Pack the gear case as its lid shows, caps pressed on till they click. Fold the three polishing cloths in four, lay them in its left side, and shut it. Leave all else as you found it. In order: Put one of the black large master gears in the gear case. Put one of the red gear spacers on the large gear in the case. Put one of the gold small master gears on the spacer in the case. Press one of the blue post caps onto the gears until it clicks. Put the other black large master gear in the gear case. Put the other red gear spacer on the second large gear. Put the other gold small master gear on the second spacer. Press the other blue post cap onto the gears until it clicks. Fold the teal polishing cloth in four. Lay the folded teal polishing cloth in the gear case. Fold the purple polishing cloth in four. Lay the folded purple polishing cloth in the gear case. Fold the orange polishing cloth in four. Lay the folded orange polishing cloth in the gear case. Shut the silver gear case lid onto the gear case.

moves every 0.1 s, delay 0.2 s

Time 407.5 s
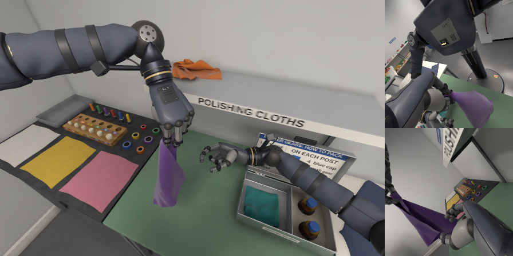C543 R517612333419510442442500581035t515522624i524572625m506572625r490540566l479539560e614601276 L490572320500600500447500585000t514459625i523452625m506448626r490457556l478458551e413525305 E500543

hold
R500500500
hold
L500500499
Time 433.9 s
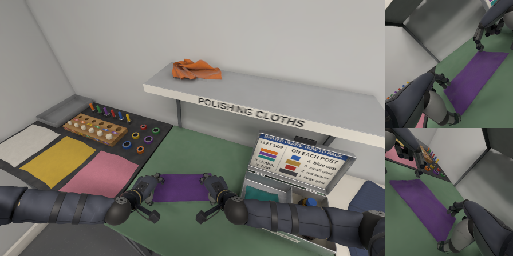C543 R519662333491597523464476590070t514504625i524589625m507589625r490540566l478539559e609602281 L466660332507597523469524408071t515496624i524410625m506410625r490460566l479461559e386578283 E500543

R494490502497485499500 L482475491496503502500
R493496503498484498500 L480476492496503501500
R493498504499484498500 L480477492497503501500
R492499504499484498500 L480479492497502501500e487476480
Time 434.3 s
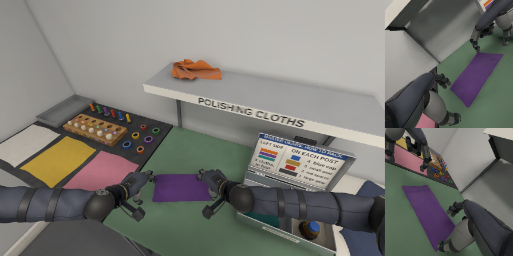C543 R517655333489598517446480582070t515504625i524589625m507589625r490540566l478539559e612593286 L459649328506598517464518409071t515496624i524410625m506410625r490460566l479461559e379567276 E500543

R492499504498484498500 L481482494497501502500e489480481
R491498505498484498500 L483485495497502502500e490487479
R490498505498484498500 L485488496497502501500e491495477
R490499505499484498500 L487489497e492495480
